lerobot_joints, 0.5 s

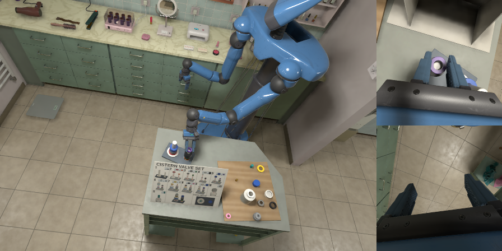R joints 34 -6 118 0 -112 -34, 335 -389 837, 0 0 -100, 0 100 0, 94. L joints -12 34 85 -38 -104 -119, 662 230 1005, 28 55 -79, 89 -45 0, 31. Torso joints 673. Base. Camera 1170 714 2287, -38 -41 -83, -86 49 15
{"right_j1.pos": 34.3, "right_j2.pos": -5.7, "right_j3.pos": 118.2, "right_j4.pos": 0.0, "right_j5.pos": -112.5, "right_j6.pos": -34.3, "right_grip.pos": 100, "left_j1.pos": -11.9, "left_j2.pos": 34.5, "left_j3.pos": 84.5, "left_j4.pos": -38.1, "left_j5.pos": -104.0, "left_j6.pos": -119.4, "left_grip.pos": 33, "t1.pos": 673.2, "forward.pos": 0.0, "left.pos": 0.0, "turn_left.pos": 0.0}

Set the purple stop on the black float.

{"right_j1.pos": 34.3, "right_j2.pos": -5.7, "right_j3.pos": 118.2, "right_j4.pos": 0.0, "right_j5.pos": -112.5, "right_j6.pos": -34.3, "right_grip.pos": 100, "left_j1.pos": -11.9, "left_j2.pos": 33.0, "left_j3.pos": 82.2, "left_j4.pos": -37.4, "left_j5.pos": -101.5, "left_j6.pos": -117.3, "left_grip.pos": 23, "t1.pos": 673.2, "forward.pos": -0.1, "left.pos": 0.0, "turn_left.pos": 0.0}
